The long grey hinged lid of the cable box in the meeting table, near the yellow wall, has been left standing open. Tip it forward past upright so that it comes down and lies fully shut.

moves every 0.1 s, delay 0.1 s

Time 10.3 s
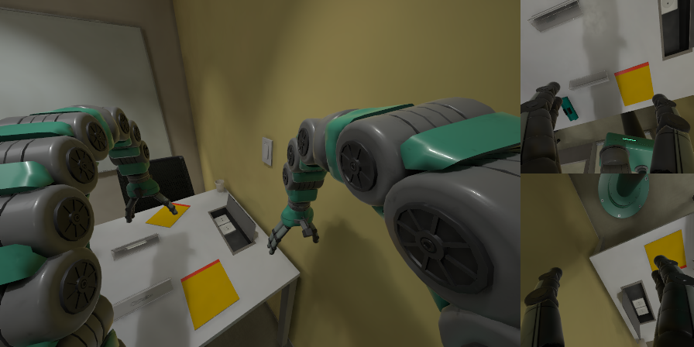C528 R526611344500600500402500480126t500425646i512574647m488574647e533515287 L401607374500600500598500520126t500575645i512426647m488426647e420521317

hold
R496502507500499500500
R490504517500498500500
R483507528500497500500
R478509536500496500500
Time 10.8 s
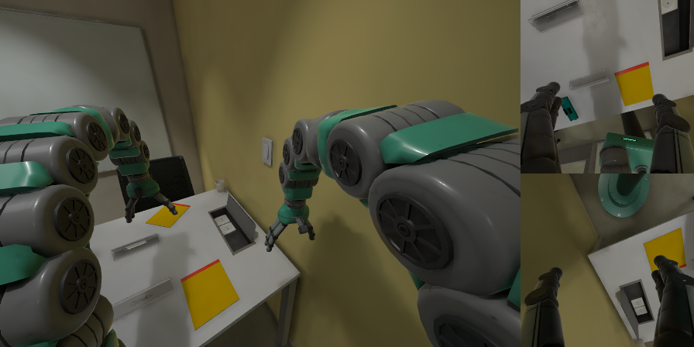C528 R523612349500600500402500478126t500425646i512574647m488574647e532515291 L401607375500600500598500520126t500575645i512426647m488426647e420521317

R475512542501495500500
R473512546501495500500
R472514546501495501500
R471513546501495501500
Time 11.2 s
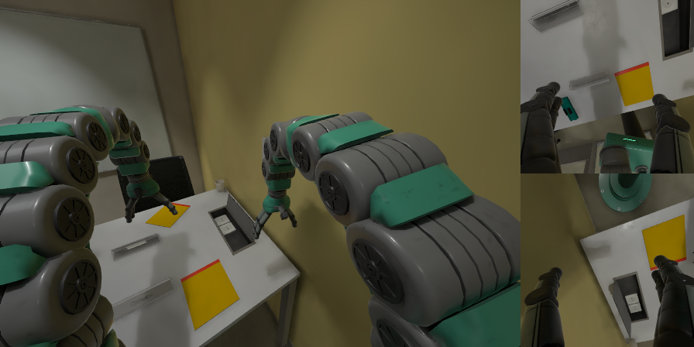C528 R512616368501600499404501471126t500425646i512574647m488574647e525521309 L401607375500600500598500520126t500575645i512426647m488426647e420521317

R472514546501495501500
R472514547501495501500
R472514547502495501500
R472516547502495501500
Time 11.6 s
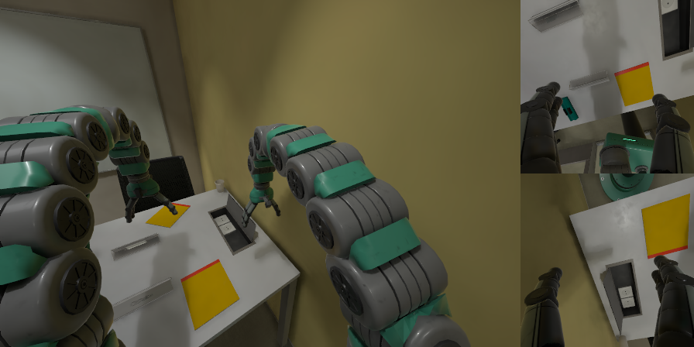C528 R500622388501600499407500464126t500425646i512574647m488574647e519530329 L401607375500600500598500520126t500575645i512426647m488426647e420521317

R473517545501496501500
R474517544501496501500
R475518542502495501500
R476519539502495501500
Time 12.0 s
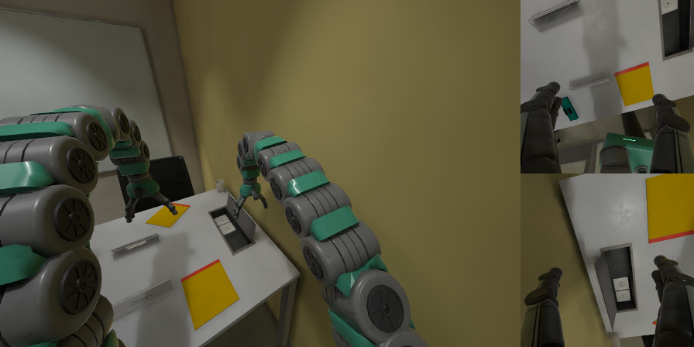C528 R489629407501600498409500458126t500425646i512574647m488574647e512544349 L401607375500600500598500520126t500575645i512426647m488426647e420521317

R478520536501496501500
R482521531501497501500e486537529
R484521528501497501500e483535523
R485522525501497500500
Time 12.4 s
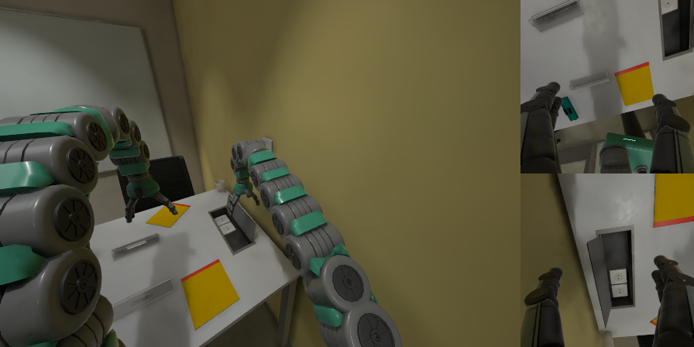C528 R480637422500600499412499452126t500425646i512574647m488574647e507561364 L401607375500600500598500520126t500575645i512426647m488426647e420521317

R489524521502497500500 L500500500
R491525515501497500500
R492524513501498500500e490531510 L500500500
R493527513501498500500
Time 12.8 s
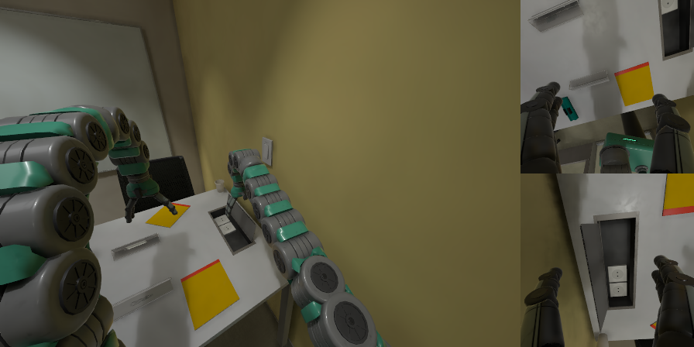C528 R475647430500600499414500449126t500425646i512574647m488574647e501578373 L401607374500600500598500520126t500575645i512426647m488426647e420521317

R494532510501497500500 L500500500
R496539508500497500500
R497535505
R500531502 L500500500
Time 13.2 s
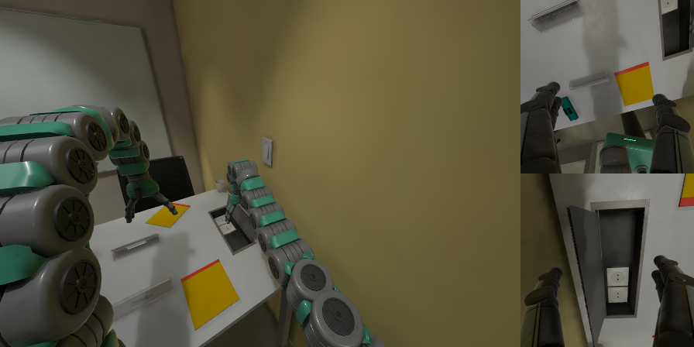C528 R473662434501600499416500445126t500425646i512574647m488574647e498593377 L401607374500600500598500520126t500575645i512426647m488426647e420521317

R500522500501500501500
R500514500
hold
R500501500
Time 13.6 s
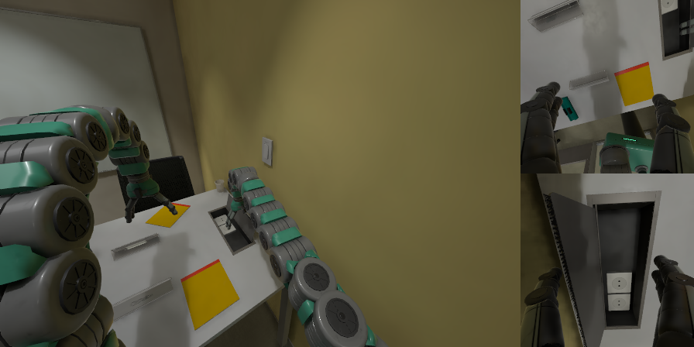C528 R473671434500600500416500445126t500425646i512574647m488574647e498594377 L401607374500600500598500520126t500575645i512426647m488426647e420521317

hold
R500500500
R499500499
R494500496
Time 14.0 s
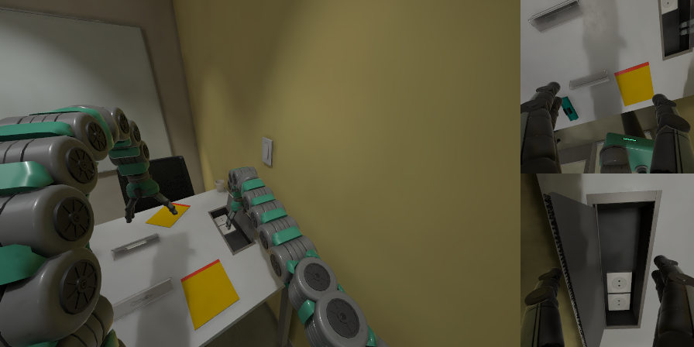C528 R473670434500600500416500445126t500425646i512574647m488574647e499593377 L401607374500600500598500520126t500575645i512426647m488426647e420521317

R489500493
R484501490
R482501488
R480500487
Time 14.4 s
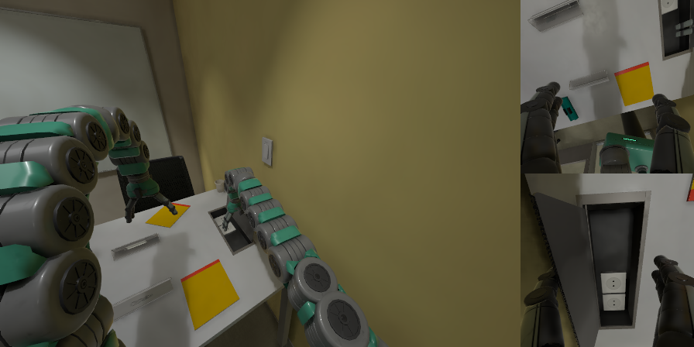C528 R467670431500600500416500445126t500424645i512574647m488574647e496592375 L401607374500600500598500520126t500575645i512426647m488426647e420521317

R479499487
R479500486
R479500486
R479500486
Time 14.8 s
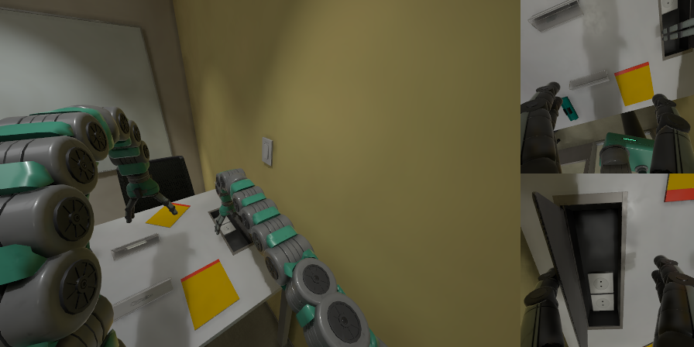C528 R458670425500600500416500445126t500425645i512574647m488574647e490590372 L401607374500600500598500520126t500575645i512426647m488426647e420521317

R480500486
R484500489
R487499492
R493499496
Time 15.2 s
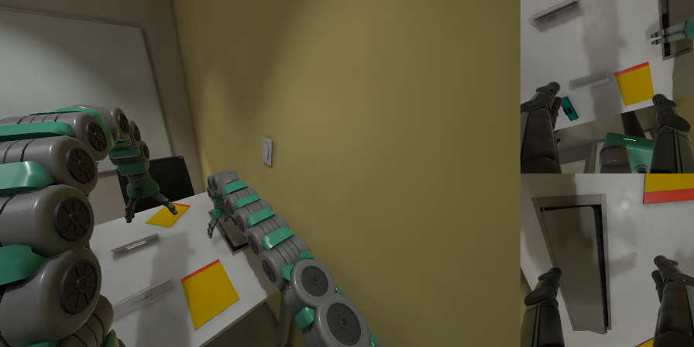C528 R451670420500600500416500446126t500425645i512574647m488574647e485589368 L401607374500600500598500520126t500575645i512426647m488426647e420521317

hold
hold
R500500500
R500498499
R501488498
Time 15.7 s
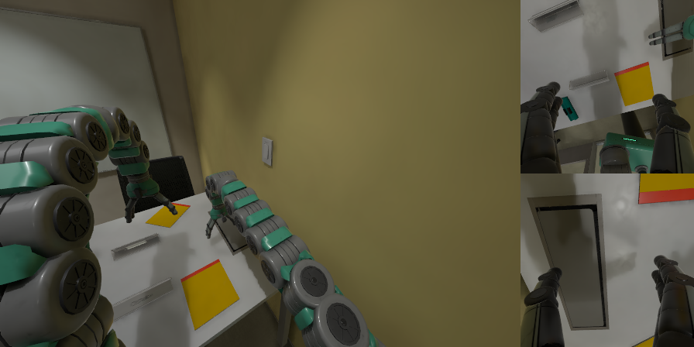C528 R449670419500600500416500445126t500425645i512574647m488574647e484589367 L401607374500600500598500520126t500575645i512426647m488426647e420521317

R503477496
R506467491
R508461487
R511458483
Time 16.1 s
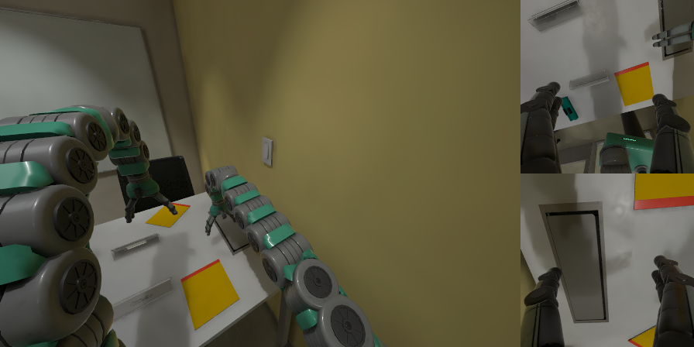C528 R451662417500600500416500445126t500425645i512574647m488574647e485581365 L401607374500600500598500520126t500575645i512426647m488426647e420521317

R513460479
R515463476
R516467474
R516470474
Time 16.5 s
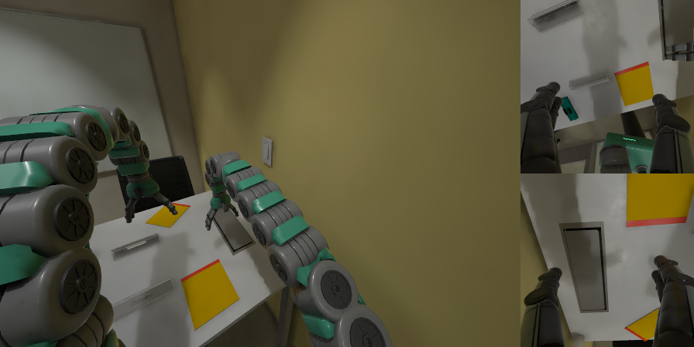C528 R456645408499600501416500445126t500425645i512574647m488574647e490563355 L401607374500600500598500520126t500575645i512426647m488426647e420521317

R516476475
R513482479
R509488486
R504495493
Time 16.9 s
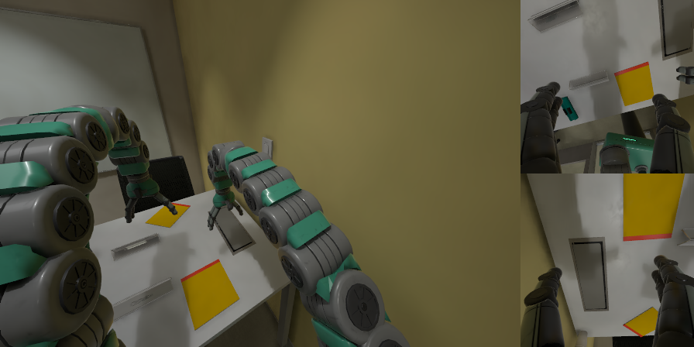C528 R463634398499600501416500445126t500425645i512574647m488574647e495548345 L401607374500600500598500520126t500575645i512426647m488426647e420521317

hold
hold
hold
hold
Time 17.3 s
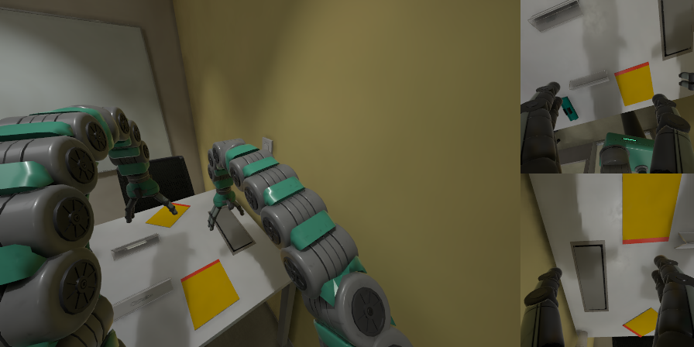C528 R463633396500600500416500445126t500425645i512574647m488574647e495547343 L401607374500600500598500520126t500575645i512426647m488426647e420521317

hold
hold
hold
hold
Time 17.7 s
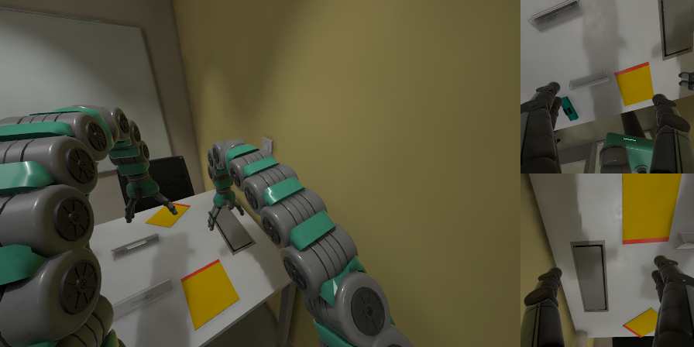C528 R464633396500600500416500445126t500425645i512574647m488574647e495547343 L401607374500600500598500520126t500575645i512426647m488426647e420521317

hold
hold
hold
hold
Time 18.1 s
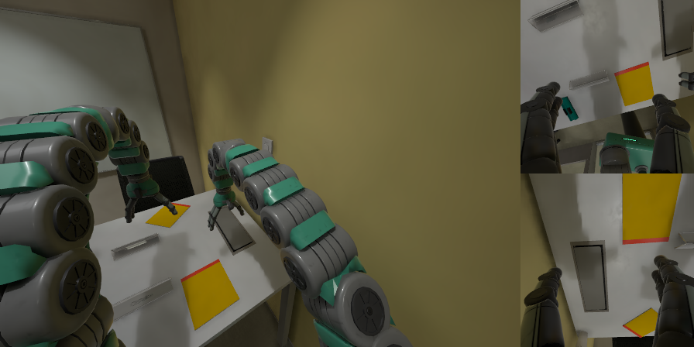C528 R464633396500600500416500445126t500425645i512574647m488574647e495547344 L401607374500600500598500520126t500575645i512426647m488426647e420521317

done
